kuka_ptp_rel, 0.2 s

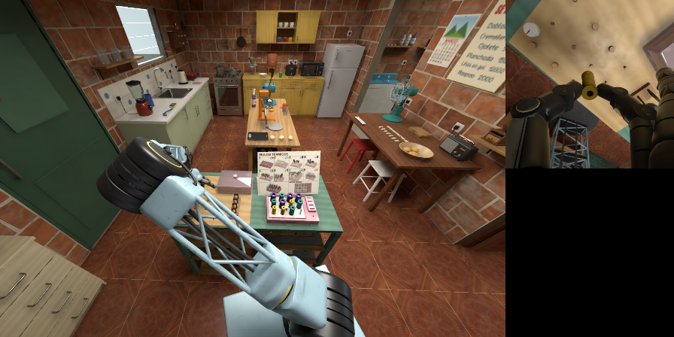R joints -56 51 -44 90 35 53 64, 727 321 1031, 5 -7 -100, 46 -88 8, 18, tips 0 -22 175, 30 99 175, 0 19 177, -30 99 175. Torso joints 606. Base. Head -15 41. Camera 22 181 1766, 73 -20 -65, -27 -96 0

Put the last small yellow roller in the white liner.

PTP_REL {A1 0.70, A2 -3.00, A3 -0.44, A4 6.13, A5 -0.05, A6 -3.15, A7 -3.95}
GRIP(3.0)
